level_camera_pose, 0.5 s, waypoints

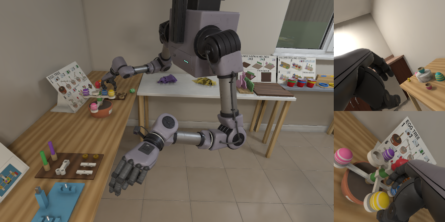R -368 531 1254, 6 97 25, -97 0 25, 57, tips 14 11 125, 24 83 125, 5 83 125, -11 40 66, -27 38 59. L -107 438 364, -38 77 -51, 25 62 74, 41, tips 15 -19 124, 23 -75 126, 5 -74 125, -11 -40 66, -27 -38 59. Base. Camera 733, 2 48 88, 100 -4 0
R408633563506597525403500525057t500500500i500500500m500500500r500500500l500500500 L473609341462577449525562574041t500500500i500500500m500500500r500500500l500500500 B500500500

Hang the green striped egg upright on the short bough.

R414633584508588548406491532061t500497500i500501500m500502500r500500499l500500499 Li500499500m500499500
